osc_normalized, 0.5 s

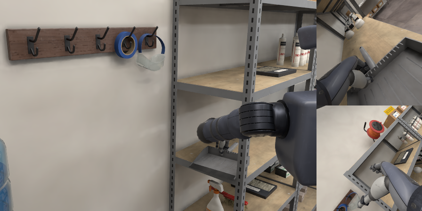R 336 -98 742, 30 95 9, 93 -31 17, 96, tips 15 -12 123, 21 106 124, 4 106 125, -13 107 122, -28 104 102. L 717 145 24, 6 2 -100, -68 73 -2, 0, tips 16 -40 124, 21 -54 124, 4 -52 126, -13 -50 122, -28 -52 109. Camera -882 602 730, 96 -6 -26, -6 -100 1

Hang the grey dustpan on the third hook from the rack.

[0.000, 0.000, 0.000, 0.000, 0.000, 0.000, -1.00, 0.000, 0.000, 0.000, 0.000, 0.000, 0.000, 0.000, 0.000, 0.000, 0.000, 0.000, 0.000, 0.000, 0.000, 0.000, 0.067, 0.082, 0.224, 0.000, 0.000, 0.000, 1.00, 0.000, 0.000, 0.000, 0.000, 0.000, 0.000, 0.000, 0.000, 0.000, 0.000, 0.000, 0.000, 0.000, 0.000, 0.000]
